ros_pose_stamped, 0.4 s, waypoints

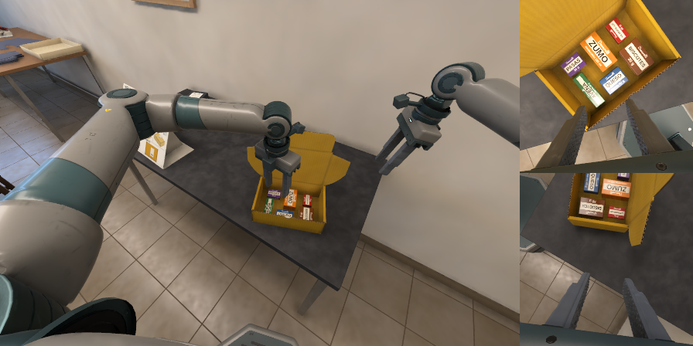R 671 -227 274, -1 18 -98, 100 6 0, 50. L 565 78 187, 4 -6 -100, -45 -89 3, 59. Base. Head 15 46. Camera 135 20 708, 67 18 -72, 26 -97 0
right_pose: {position: {x: 0.6708, y: -0.2269, z: 0.2735}, orientation: {x: -0.684, y: -0.724, z: -0.060, w: 0.064}}
right_gripper: {position: 0.0505}
left_pose: {position: {x: 0.5651, y: 0.0776, z: 0.1873}, orientation: {x: 0.972, y: -0.233, z: 0.028, w: 0.024}}
left_gripper: {position: 0.0591}
base: {forward: 0.0000, left: 0.0000, turn_left: 0.000}
head: {pan: 0.263, tilt: 0.803}

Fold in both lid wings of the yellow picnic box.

right_pose: {position: {x: 0.6706, y: -0.2267, z: 0.2737}, orientation: {x: -0.684, y: -0.724, z: -0.061, w: 0.064}}
left_pose: {position: {x: 0.5884, y: 0.2016, z: 0.2364}, orientation: {x: 0.861, y: -0.505, z: 0.046, w: 0.047}}
left_gripper: {position: 0.0541}
base: {forward: -0.0001, left: 0.0000, turn_left: 0.000}
head: {pan: 0.260, tilt: 0.803}
